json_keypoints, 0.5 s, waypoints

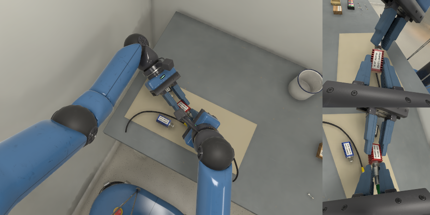R 505 21 118, 48 39 -79, 88 -14 46, 17. L 527 69 101, -31 -85 -42, -94 34 0, 24. Base. Camera 268 3 871, 27 14 -95, 48 -88 0
{"right": {"points": [447.4, -26.0, 212.2, 488.6, 23.3, 109.2, 521.1, 18.0, 126.4]}, "left": {"points": [563.5, 171.4, 151.1, 505.9, 76.3, 100.8, 547.5, 61.3, 100.9]}, "base": [0.0, 0.0, 0.000]}

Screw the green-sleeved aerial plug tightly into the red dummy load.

{"right": {"points": [525.2, -53.7, 213.5, 504.9, 22.6, 122.6, 520.3, 13.3, 113.6]}, "left": {"points": [564.4, 170.0, 151.3, 517.2, 71.6, 100.4, 535.9, 64.7, 100.4]}, "base": [0.1, -0.2, 0.000]}
